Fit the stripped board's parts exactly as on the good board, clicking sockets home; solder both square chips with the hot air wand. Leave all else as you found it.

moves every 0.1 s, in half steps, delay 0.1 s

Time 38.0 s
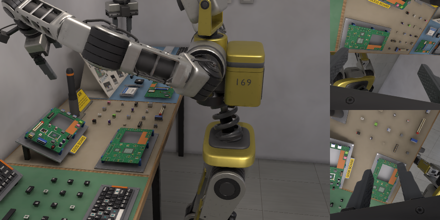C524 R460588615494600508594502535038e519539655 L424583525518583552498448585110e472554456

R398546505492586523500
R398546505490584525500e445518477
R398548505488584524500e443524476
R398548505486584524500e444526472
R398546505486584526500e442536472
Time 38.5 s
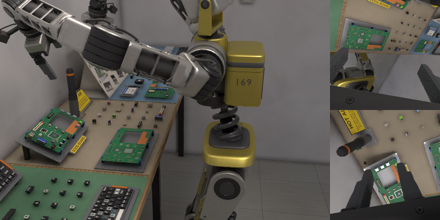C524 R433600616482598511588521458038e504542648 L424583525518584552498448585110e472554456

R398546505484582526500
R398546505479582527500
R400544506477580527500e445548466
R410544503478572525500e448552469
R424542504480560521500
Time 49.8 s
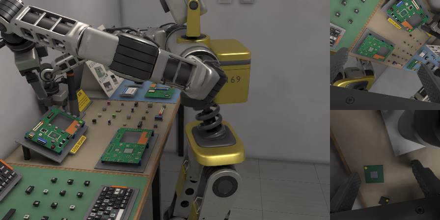C524 R388677624504599512596500473080e450596637 L423583490502583555473447581110e488555438

R500510500
R500506500
hold
R500502500500500500497
hold
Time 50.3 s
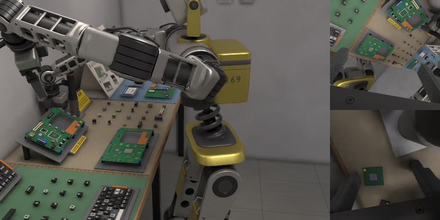C524 R388678624503599512596500472080e450597636 L423583490502583555473447581110e488555438

R500502500500500500497
hold
R500502500500500500497
hold
R500502500500500500497
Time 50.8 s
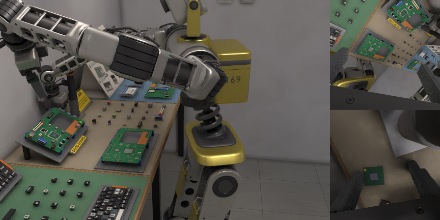C524 R388678624503599512596500472072e450597636 L423583490502583555473447581110e488555438

hold
R500502500500500500497
hold
R500502500500500500497
hold
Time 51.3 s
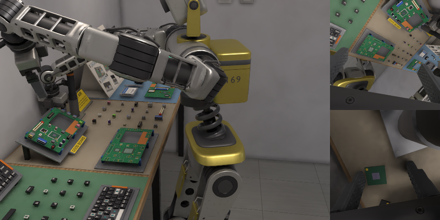C524 R387678624503599512596500472062e450597636 L423583490502583555473447581110e488555438

R500502500500500500497
hold
R500502500500500500497
hold
R500502500500500500497
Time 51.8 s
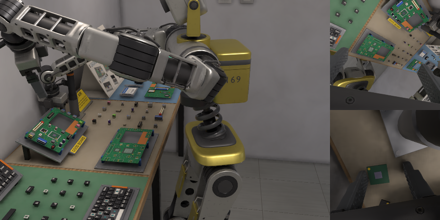C524 R387678624503599512596500472056e450597636 L423583490502583555473447581110e488555438

hold
R500502500500500500497
hold
R500502500500500500497
hold
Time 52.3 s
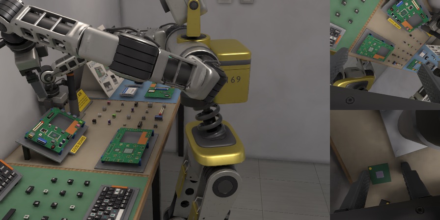C524 R387678624503599512596500472047e450597636 L423583490502583555473447581110e488555438

R500502500500500500497
hold
R500502500500500500497
hold
R500502500500500500497
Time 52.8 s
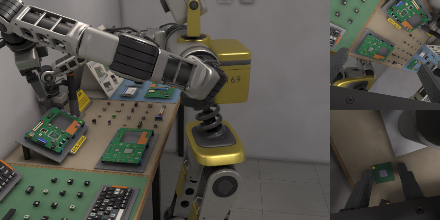C524 R387678624503599512596500472041e450597636 L423583490502583555473447581110e488555438

hold
R500502500500500500497
hold
R500502500500500500497
hold
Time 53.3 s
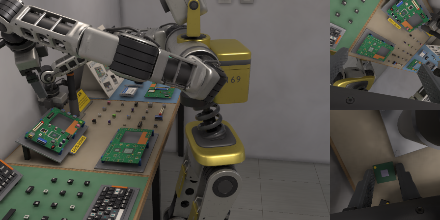C524 R388678624503599512596500472031e450597636 L423583490502583555473447581110e488555438

R500502500500500500497
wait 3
R500494500
R500482500500498500500
R502454498500496500500
R507430493500490500500
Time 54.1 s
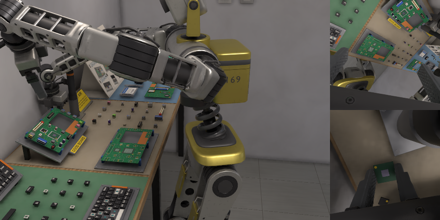C524 R388676623503599512596500473030e450596637 L423583490502583555473447581110e488555438

R524416480496474497500
R540414464495456495500
R555412448493438493500
R567414438493424493500
R572426435491418492500e526460529
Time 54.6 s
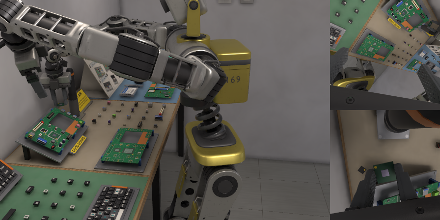C524 R397653614502600509599497511030e455585646 L423583490502583555473447581110e488555438

R574446433491418492500
R574472433493416495500
R574490433492416497500
R572498433490416496500
R572500431492418497500
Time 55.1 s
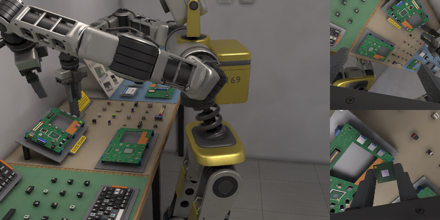C524 R417643597501600504563497577030e460579651 L423583490502583555473447581110e488555438

R572502431492418499500
R572504433492418501500e491498490
R574514433494418501500e483500479
R574524433494418501500e478508474
R572534433493418503500e475514469
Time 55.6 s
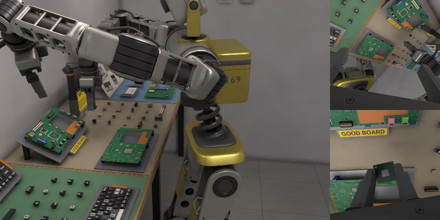C524 R436645579500600498492502600030e458579649 L423583490502583555473447581110e488555438

R572538433493418505500
R574540435493418505500
R572540435493418505500
R572540435495418507500
R572540435494420509500e464520423
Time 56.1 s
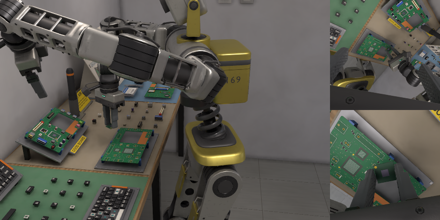C524 R456656561499600492425505565030e450585637 L423583490502583555473448581110e488555438

R564538442494430509500
R553534452495442507500
R534524469497462504500
R517514485500480502500
R505506495
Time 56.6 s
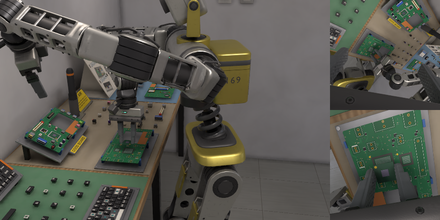C524 R469664549498599488402500518030e443590620 L423583490502583555473447581110e488555438

hold
R500500500498500500500
hold
R500500500500500500500
hold
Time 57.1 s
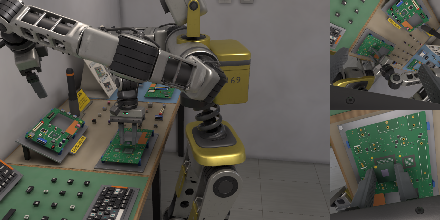C524 R470665548498599487401500517030e443591619 L423583490502583555473447581110e488555438

hold
R498510500
R498522500
R500526500
R500522500
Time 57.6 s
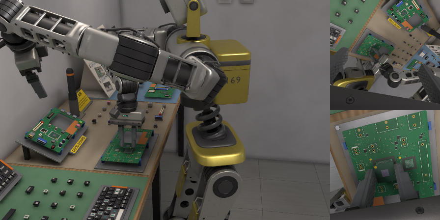C524 R469668548498599487401500517030e443592619 L423583490502583555473447581110e488555438

R500516500
R500512500
R500508500
R500506500
hold
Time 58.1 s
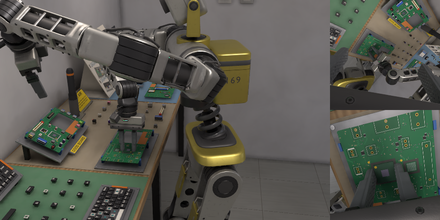C524 R469671548498599487401500517030e443595618 L423583490502583555473447581110e488555438

hold
hold
R500502500500500500507
hold
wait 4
R500492500
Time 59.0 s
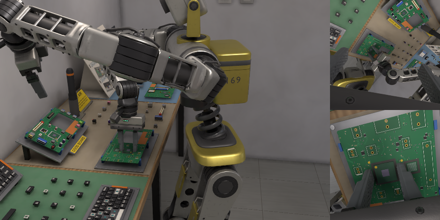C524 R469671548498599487401500517037e443595618 L423583490502583555473447581110e488555438

R498480502500502500500
R491454507500508498500
R479428517500518498540
R455414537501538494540
R432416558502558490540
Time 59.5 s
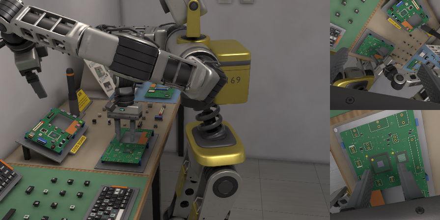C524 R466660551498599488404501526055e444589622 L423583490502583555473447581110e488555438

R415432571502574488513
R408452578502582488500
R403474581504586490500e545486570
R403492581504586490500e539494555
R403500581504584490500e533500544
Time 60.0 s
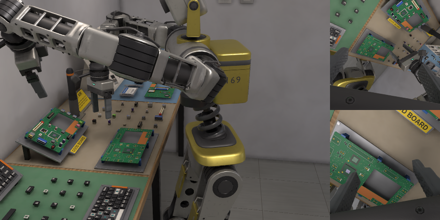C524 R443646570500599490445508583083e455581645 L423583490502583555473447581110e488555438

R403502583504584490500e525502531
R403500581506584491500
R403500581506584491500
R403502581505584493500
R403502581507584495500
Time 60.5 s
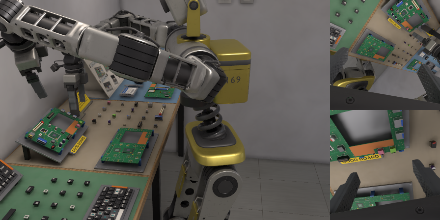C524 R417646593503600492521507597083e461581652 L423583490502583555473447581110e488555438

R404500579507584495500
R406500578507582495500
R418502569505572495500
R432502556505560497500
R456502535504538499500
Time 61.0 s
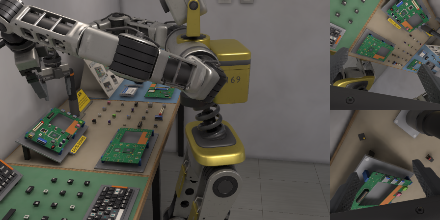C524 R393646613504600495581499558083e456583647 L423583490502583555473447581110e488555438

R477506514504518501500
R493520503e495502493
R498534500e497506495
R498534500
R500526500
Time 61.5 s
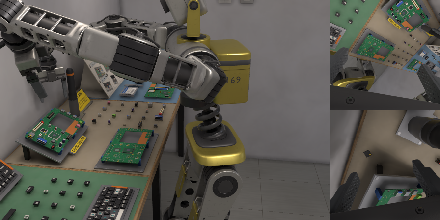C524 R389651616504600496588498547083e454584643 L423583490502583555473447581110e488555438

R502514500500500500500
hold
hold
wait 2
R496508499500492500500
R494520499498484500500
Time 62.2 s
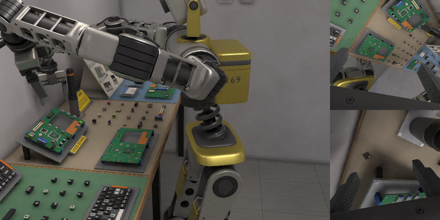C524 R389654617504600496588498547083e453585643 L423583490502583555473447581110e488555438

R494534497498478502500
R492542499500474502500
R490546498500474502500
R490548498500476500500
R492546499500482500500
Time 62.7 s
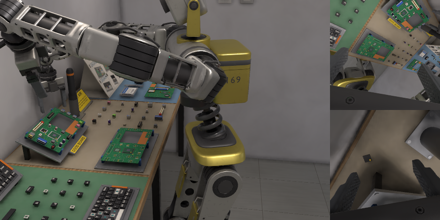C524 R387663616504600496577500563083e451590640 L423583490502583555473447581110e488555438

R492542499500490500500
R494536501500494500500
R494532501
R496524499
R498518500
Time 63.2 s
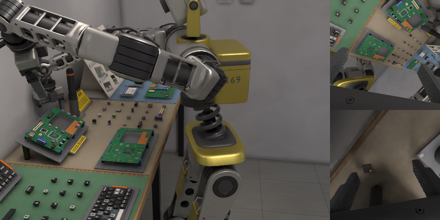C524 R385673616504600496570499571083e449596635 L423583490502583555473447581110e488555438

R500514502500500502500
R500514500
R500512500
R500510500
R500508500
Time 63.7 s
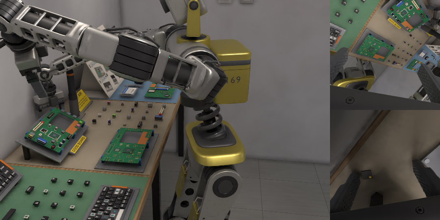C524 R385677616504600496571500571083e449599634 L423583490502583555473447581110e488555438

hold
R500502500
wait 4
R500502500500500500497
hold
hold
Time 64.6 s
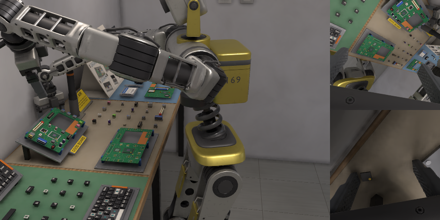C524 R385678616504600496570500571083e449599634 L423583490502583555473447581110e488555438

R500502500500500498497
hold
R500502500500500500497
hold
R500502500500500500497
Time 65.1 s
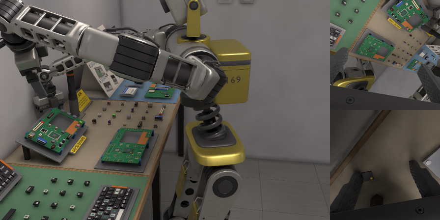C524 R385678616504600496570500571074e449599633 L423583490502583555473447581110e488555438

hold
R500502500500500500497
hold
R500502500500500500497
hold
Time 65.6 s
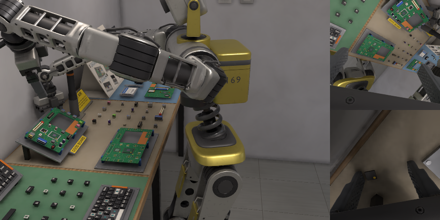C524 R385678616504600496570500571068e449599633 L423583490502583555473447581110e488555438

R500502500500500498497
hold
R500502500500500500497
hold
R502502500500500500497
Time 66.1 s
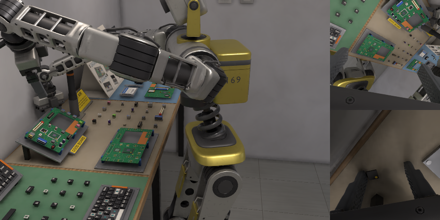C524 R385678616504600496570500571059e449599633 L423583490502583555473447581110e488555438

hold
R500502500500500500497
hold
R500502500500500500497
hold
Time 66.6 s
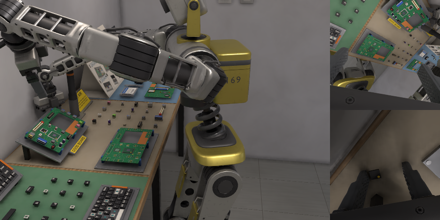C524 R385678616504600496570500571053e449599633 L423583490502583555473447581110e488555438

R500502500500500498497
hold
R500502500500500500497
hold
R500502500500500500497
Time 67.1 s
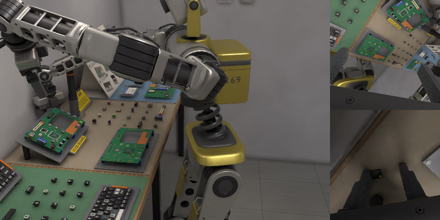C524 R385678616504600496570500571044e449599633 L423583490502583555473447581110e488555438

hold
R500502500500500500497
hold
R500502500500500500497
hold
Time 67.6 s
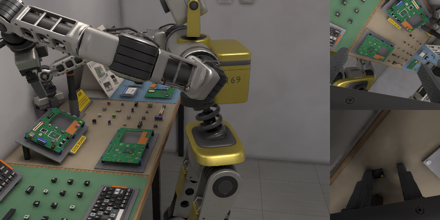C524 R385678616504600496570500571038e449599633 L423583490502583555473447581110e488555438

R500502500500500498497
hold
R500502500500500500497
hold
R500502500500500500497
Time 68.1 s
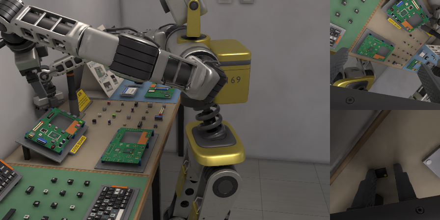C524 R385678616504600496570500571028e449599633 L423583490502583555473447581110e488555438

hold
R500502500500500500497
hold
R500502502500500500497
hold
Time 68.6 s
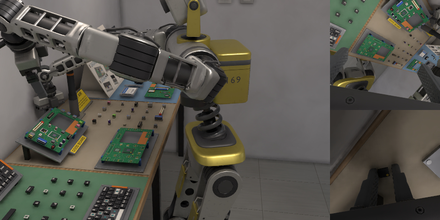C524 R385678616504600496570500571022e449599633 L423583490502583555473447581110e488555438

R500502502500500500497
hold
R500502500500500500497
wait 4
R502500502
R502496502
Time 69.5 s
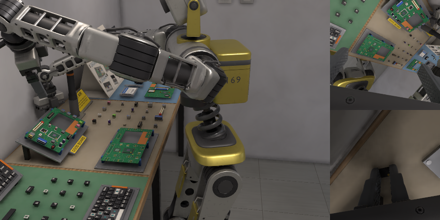C524 R385678616504600496570500571016e449599633 L423583490502583555473447581110e488555438

R504484503
R506470503
R509452506
R511438506500502498500
R511420506500506500500
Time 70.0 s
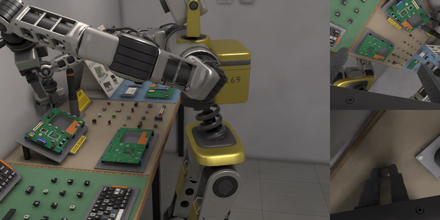C524 R386673617504600496570500571016e450596637 L423583490502583555473447581110e488555438

R514410498500510500500
R523410484500518500500e517450529 Le500500500
R532420467500526500500e514456523
R545440449500532500500e517462521
R556462434500534500500e517474519
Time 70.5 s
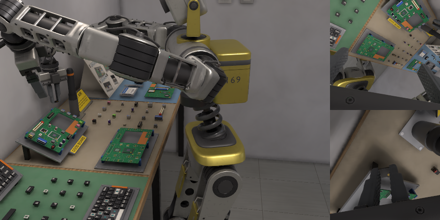C524 R392650614503600496579500561016e455584645 L423583490502583555473447581110e488555438

R562480429500534498500
R565490428500532498500
R569500428498530500500
R570506431498530500500
R572510433498528500500
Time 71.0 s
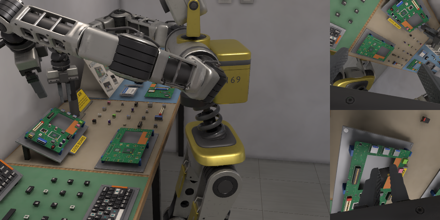C524 R408645596501600496594500535016e458579649 L423583490502583555473447581110e488555438

R572512431500526500500
R572516433500524498500
R574518433498524498500e484494477
R576522436498524500500
R574522435500522500500
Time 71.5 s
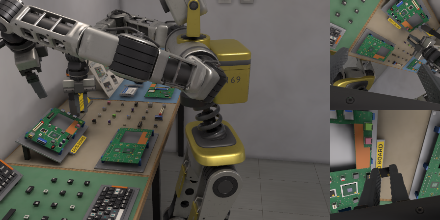C524 R428648578501600495599500512016e455579645 L423583490502583555473447581110e488555438

R573526437500520500500
R573530439498520500500
R573534441498520498500
R568536444498518498500
R559536451500514500500
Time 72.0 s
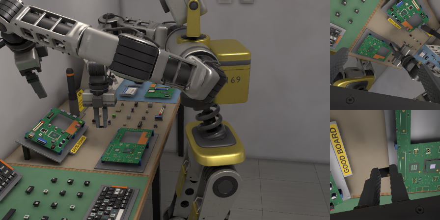C524 R447656561499600495600500494016e448582633 L423583490502584555473448581110e488555438

R547534459500512500500
R533528471498510500500
R521522481498506500500
R512514490
R505508495
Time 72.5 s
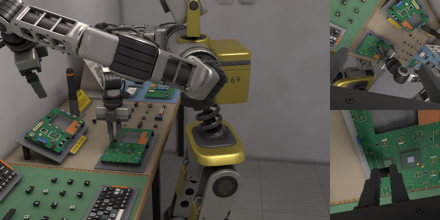C524 R459664551499600494599500484016e443588621 L423583490502583555473448581110e488555438

hold
hold
hold
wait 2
R500510500500502500500e499498494
R502520500500504500500
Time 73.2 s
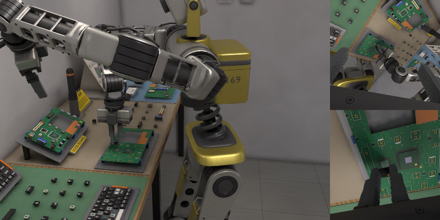C524 R459665550499600494599500484016e443588620 L423583490502583555473447581110e488555438

R500524500
R500522500
R500518500
R500512500
R500508500
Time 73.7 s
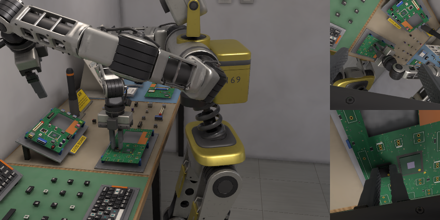C524 R459670550499600494598500482016e443591619 L423583490502583555473447581110e488555438

R500506500
hold
hold
hold
R500502500500500500507
hold
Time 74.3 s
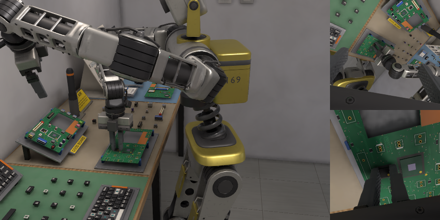C524 R459672550499600494598500482018e443592619 L423583490502583555473447581110e488555438

hold
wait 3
R498494500
R498482500
R500460500
R502446502
